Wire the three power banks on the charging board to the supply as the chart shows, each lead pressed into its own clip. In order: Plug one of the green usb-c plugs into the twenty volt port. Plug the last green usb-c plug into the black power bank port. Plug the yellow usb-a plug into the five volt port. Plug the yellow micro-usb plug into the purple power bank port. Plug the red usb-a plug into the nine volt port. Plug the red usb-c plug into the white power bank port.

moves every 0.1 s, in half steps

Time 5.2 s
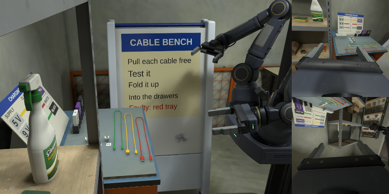C522 R570574562439519423579512440110e661521572 L551598436403520512512498599110e638517451

hold
B505500500
B516501502
L497500501 B532502503
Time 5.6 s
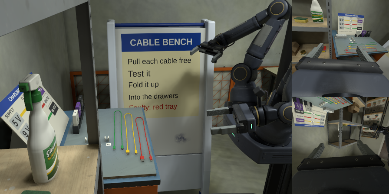C522 R567574562439519423579512440110e658521572 L549597435403520512512498599110e636517451

R491502499 B545503505
B554504505
B558505506
B557504506
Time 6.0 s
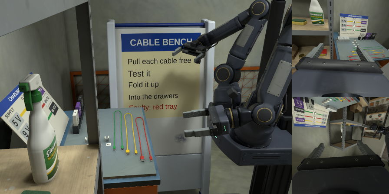C522 R543574559440519422580512442110e637521570 L527597432403520511510498599110e616517449

B550503505
B537502503
B522502502
hold
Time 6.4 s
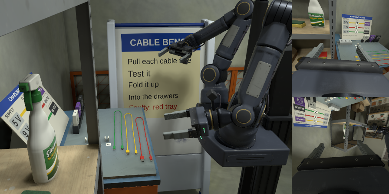C522 R529575557441519421581512442110e620521568 L513598429403520510510498600110e601517448

hold
hold
hold
hold
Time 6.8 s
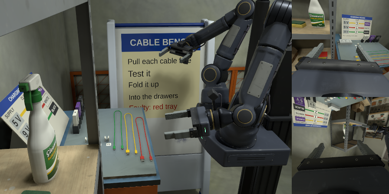C522 R529575557441519421581512442110e619521568 L514598429403520510509498600110e600517448

hold
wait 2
R500500500502498501500
R499504502507496504500
R495510504512492507500
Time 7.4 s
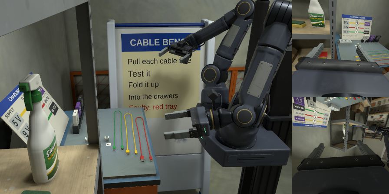C522 R529575557442520421581514444110e619520569 L514598429403520510510498600110e600517447

R491516507520486509500
R486520508529478514500
R483524509534470520500
R480532511539464528500
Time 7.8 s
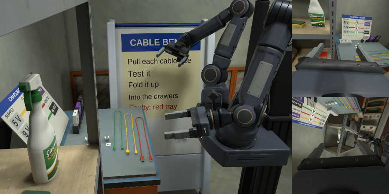C522 R527579558451530418586532460110e613519576 L514597429403520510510498600110e600517448

R475538515544458533500
R469542517545452538500
R464548518548444544500
R457552519546438548500
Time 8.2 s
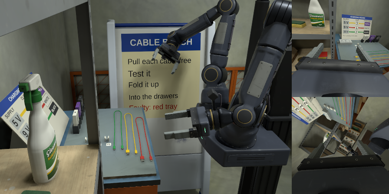C522 R520588562470546417580560505110e600518588 L514598429403520510510498600110e600517447

R450556517546432552500
R443560515543426558500
R436562511539422560500
R429566507536418561500
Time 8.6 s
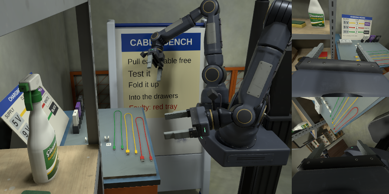C522 R509600565490564423535574557110e580522599 L514598429403520510510498600110e600517448

R422568503532412563500
R418568498529414561500
R415570492525412561500
R417568484519414558500
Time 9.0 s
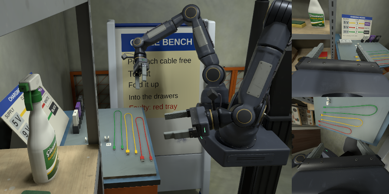C522 R491614565504578437462559571110e557530604 L514598429403520510510498600110e600517448

R418566477517418554500
R423562473515424550500
R425560470514426548500
R434556470511434541500
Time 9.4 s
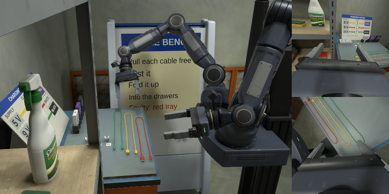C522 R475628560507586450412530538110e539542604 L514598429403520510510498600110e600517448

R443548471509442536500
R452540472507450532500
R460536474505458526500
R469530477504468521500
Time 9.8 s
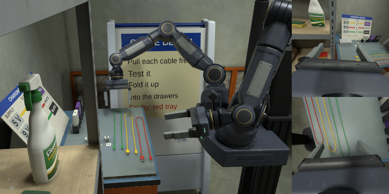C522 R464637554505590457400507503110e528551600 L514598429403520510510498600110e600517448

R480520483504476514500
R489510491504486509500
R495504497
hold
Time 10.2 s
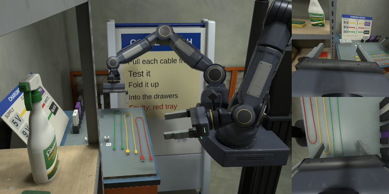C522 R460641551504591459400500491110e525553598 L514598429403520510510498600110e600517448

hold
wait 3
R504496500
hold
hold
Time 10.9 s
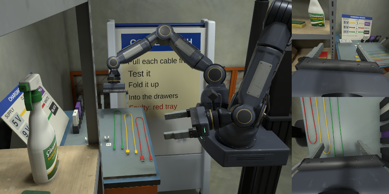C522 R460640552504591459400500491110e525553598 L514598429403520510510498600110e600517448

hold
R502502501500500500460 L487502518492506490500
R502506501500500500460 L470506536481514482500
R502510501500500500460 L456510555471520471500
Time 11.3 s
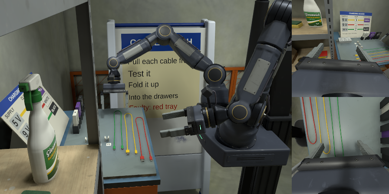C522 R460641552504591459400500491110e525554598 L511598433405527513514504599110e602517449

R502510501 L449514563465524465460
R502508501 L446518568461528463460
R502506501499500502460 L449520563463526464460
R500504500499500502460 L461514547472520472500
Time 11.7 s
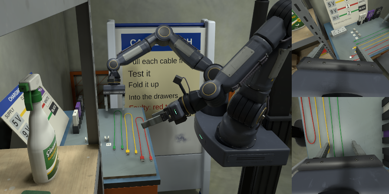C522 R460643552504591459400500491067e525554599 L500602446418554519535522591099e604518448

R502500501500500500460 L473508530481512482460
R502498501500500500463 L482508522485510486460e476500490
L483508520487508487460e474500494
L483510520487508487460e472500493
